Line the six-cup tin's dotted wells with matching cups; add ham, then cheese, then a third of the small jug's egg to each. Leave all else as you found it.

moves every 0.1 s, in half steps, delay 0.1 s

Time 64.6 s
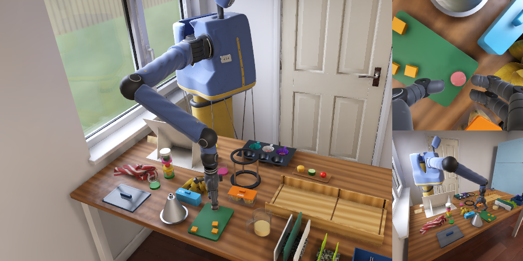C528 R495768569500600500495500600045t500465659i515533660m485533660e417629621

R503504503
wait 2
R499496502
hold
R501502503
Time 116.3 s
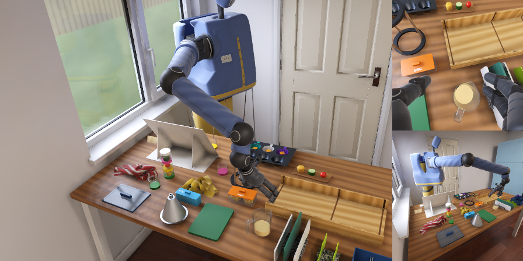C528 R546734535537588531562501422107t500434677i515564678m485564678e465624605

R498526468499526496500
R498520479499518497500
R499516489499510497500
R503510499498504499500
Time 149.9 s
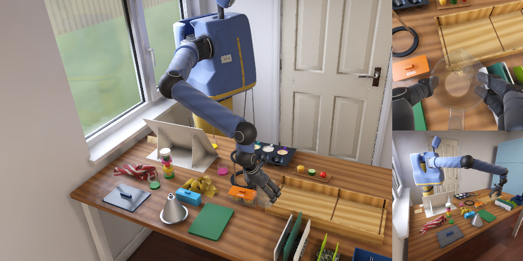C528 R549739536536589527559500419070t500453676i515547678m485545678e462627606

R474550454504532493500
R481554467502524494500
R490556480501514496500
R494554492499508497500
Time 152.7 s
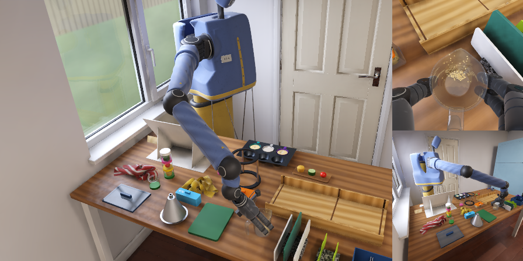C528 R544765527545587521541500409076t500450677i515549678m485547678e465646607

Rt500488500i500513500m500514500
Rt500489500i500511500
hold
hold
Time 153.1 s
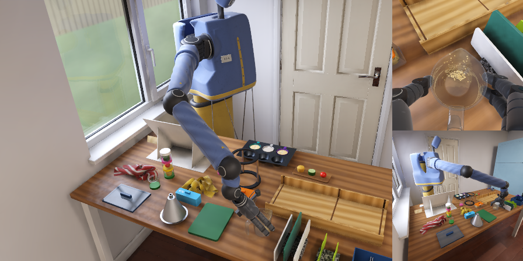C528 R544765527545587521541500409098t500439677i515560678m485560678e465646607

hold
hold
R501494504
R501484504
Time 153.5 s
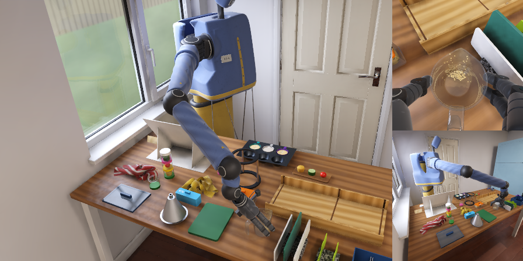C528 R544765527545587521541500409101t500437677i515561678m485561678e465646607

R500470506e508486494
R500452506e501476496
R500436506e500474494
R500420508e492462498
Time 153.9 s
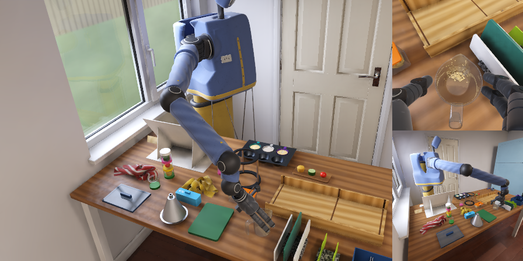C528 R544755527545587521541500409101t500437677i515561678m485561678e461641607

R497408516
R494400527
R490402539502500501500
R488410544
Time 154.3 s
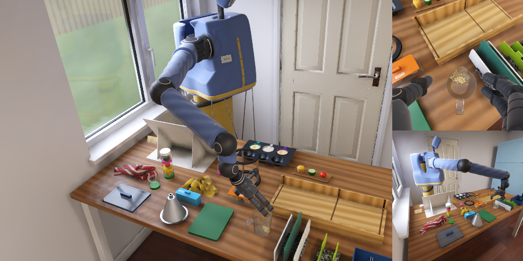C528 R542735532545587520541500409101t500437677i515561678m485561678e449630609

R490422545
R493444536e477478505
R497464522e492484500
hold
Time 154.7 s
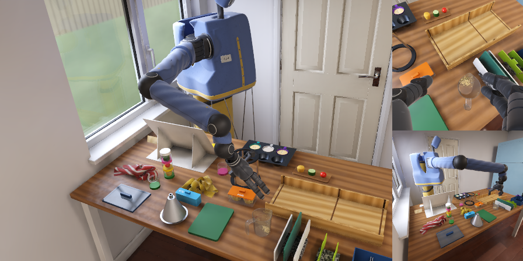C528 R541723539545587520541500409101t500437677i515561678m485561678e440625611

R500496506
hold
R499496504
hold
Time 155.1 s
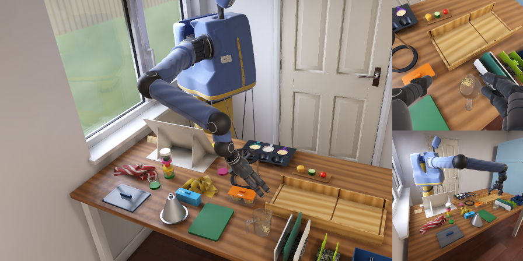C528 R540722539545587521541501409101t500437677i515561678m485561678e439624611

hold
hold
hold
hold
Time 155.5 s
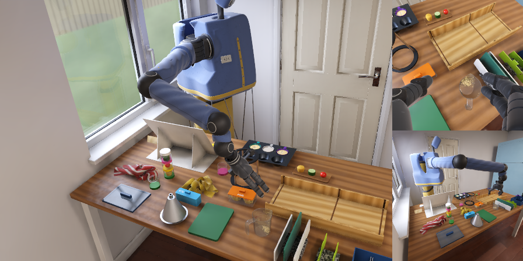C528 R540722539545587521541501409101t500437677i515561678m485561678e440624611

hold
hold
hold
hold
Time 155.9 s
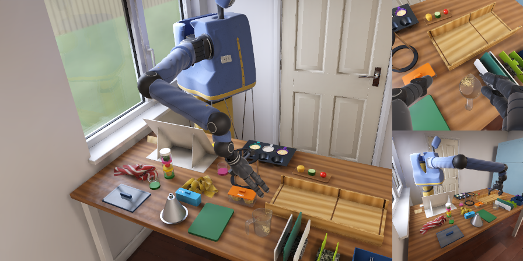C528 R540722539545587521541501409101t500437677i515561678m485561678e440624611

hold
hold
hold
hold
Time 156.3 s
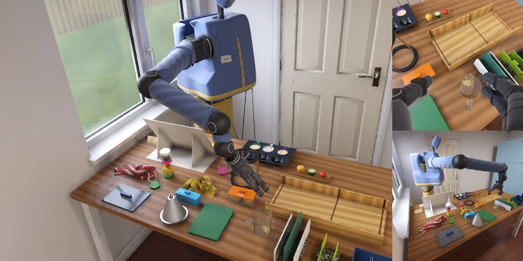C528 R540722539545587521541501409101t500437677i515561678m485561678e440624611

hold
hold
hold
hold
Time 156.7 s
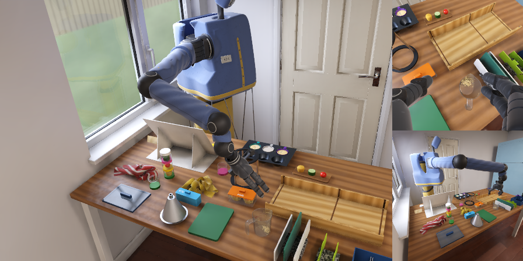C528 R540722539545587521541501409101t500437677i515561678m485561678e440624611

hold
hold
hold
hold
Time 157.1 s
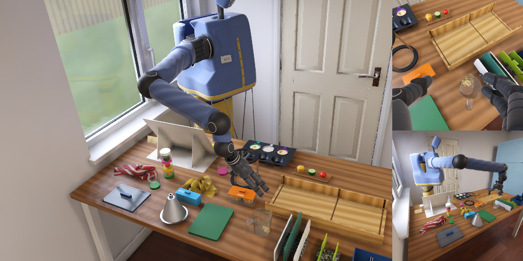C528 R540722539545587521541501409101t500437677i515561678m485561678e440624611

hold
hold
hold
hold
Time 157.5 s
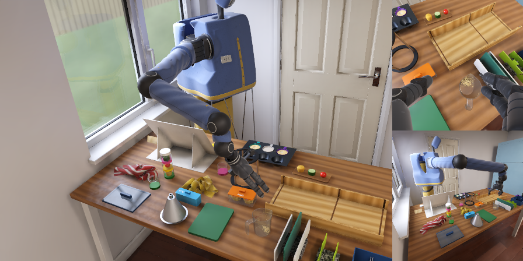C528 R540722539545587521541501409101t500437677i515561678m485561678e440624611

hold
hold
hold
hold
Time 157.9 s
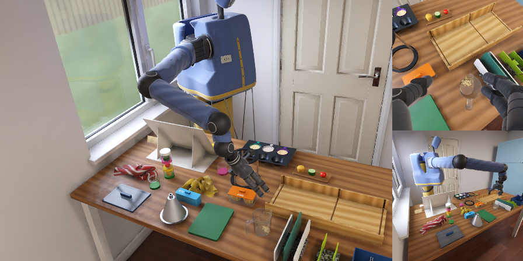C528 R540722539545587521541501409101t500437677i515561678m485561678e440624611

hold
hold
hold
hold
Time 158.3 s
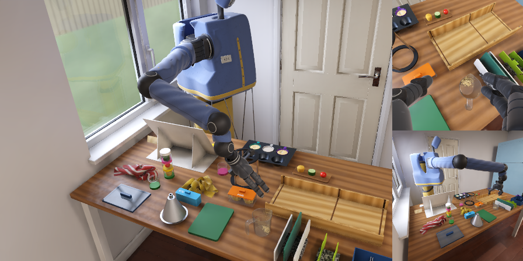C528 R540722539545587521541501409101t500437677i515561678m485561678e440624611

hold
hold
hold
hold
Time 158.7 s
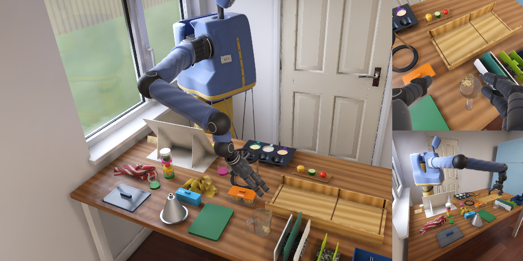C528 R540722539545587521541501409101t500437677i515561678m485561678e440624611

hold
hold
hold
hold
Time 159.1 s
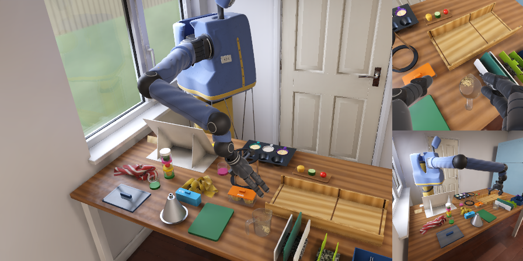C528 R540722539545587521541501409101t500437677i515561678m485561678e440624611

hold
hold
hold
hold
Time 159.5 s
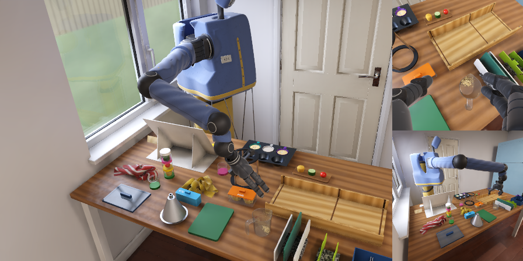C528 R540722539545587521541501409101t500437677i515561678m485561678e440624611

hold
hold
hold
hold
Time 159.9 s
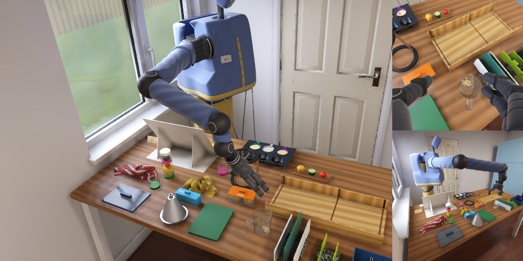C528 R540722539545587521541501409101t500437677i515561678m485561678e440624611

hold
hold
hold
hold
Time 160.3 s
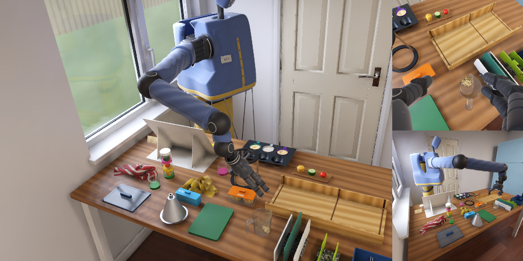C528 R540722539545587521541501409101t500437677i515561678m485561678e440624611

hold
hold
hold
hold
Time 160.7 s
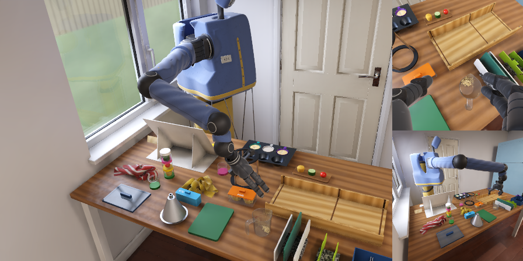C528 R540722539545587521541501409101t500437677i515561678m485561678e440624611

hold
hold
hold
hold
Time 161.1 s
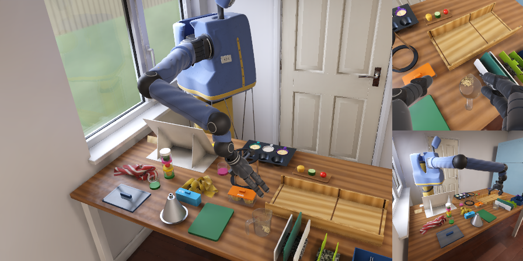C528 R540722539545587521541501409101t500437677i515561678m485561678e440624611

hold
hold
hold
hold
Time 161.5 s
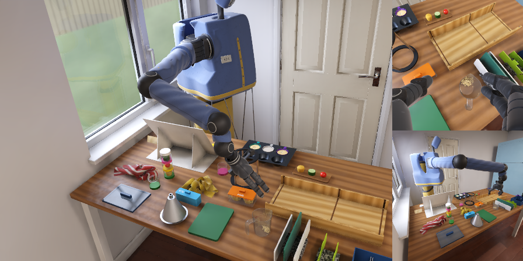C528 R540722539545587521541501409101t500437677i515561678m485561678e440624611

hold
hold
hold
hold
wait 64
done
